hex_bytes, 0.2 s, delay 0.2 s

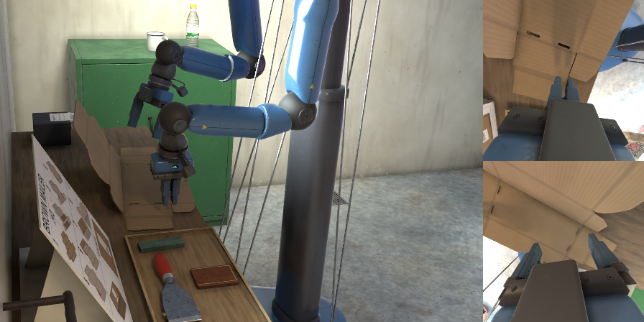R -241 582 1693, -27 94 -22, -76 -6 65, 94. L -138 661 1403, -6 98 17, 94 0 34, 11. Base. Camera 708, 2 37 93, 100 -6 0

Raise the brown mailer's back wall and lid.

874766944721809B1700C8FE8C782E7F179F7FBFF6800800800
